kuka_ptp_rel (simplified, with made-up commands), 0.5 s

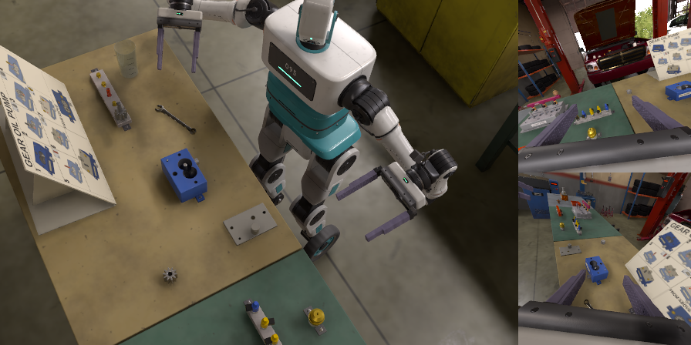R joints 47 58 6 130 -82 91 6, 413 -213 1243, 58 61 -55, 75 -66 6, 88. L joints -14 52 80 125 -83 86 -14, 365 474 1262, 94 -21 -28, -26 -96 -13, 128. Torso joints 402. Base. Camera 1066 788 2564, -39 -37 -85, -75 65 6

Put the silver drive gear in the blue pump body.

R: PTP_REL {A1 -5.29, A2 3.81, A3 -2.91, A4 -1.18, A5 -15.05, A6 -0.60, A7 8.68}
R: GRIP(36.2)
L: PTP_REL {A1 -0.05, A2 -0.28, A3 -0.12, A4 0.08, A5 -0.09, A6 -0.08, A7 -0.20}
SET_torso({t1 1.5})
